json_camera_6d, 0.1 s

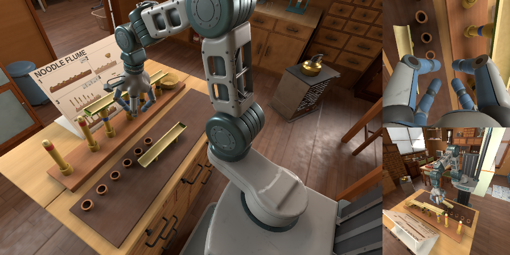R -203 -72 739, -17 67 72, -10 -74 66, 37, tips 0 -28 157, 28 0 157, 0 28 157, -28 0 157. Base. Camera 694, 6 -67 -74
{"arm": {"position": [-0.203, -0.072, 0.739], "rotation": [-0.980, -0.039, -0.196, -0.103, -0.744, 0.660], "gripper": 0.037, "thumb": [0.000, -0.028, 0.157], "index": [0.028, 0.000, 0.157], "middle": [0.000, 0.028, 0.157], "ring": [-0.028, 0.000, 0.157]}, "base": [0.000, 0.000, 0.000]}

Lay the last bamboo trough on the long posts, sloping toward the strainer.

{"arm": {"position": [-0.192, -0.061, 0.743], "rotation": [-0.918, 0.216, -0.332, -0.385, -0.678, 0.626], "gripper": 0.036, "thumb": [0.000, -0.028, 0.157], "index": [0.028, 0.000, 0.157], "middle": [0.000, 0.027, 0.157], "ring": [-0.028, 0.000, 0.157]}, "base": [0.000, 0.000, 0.000]}
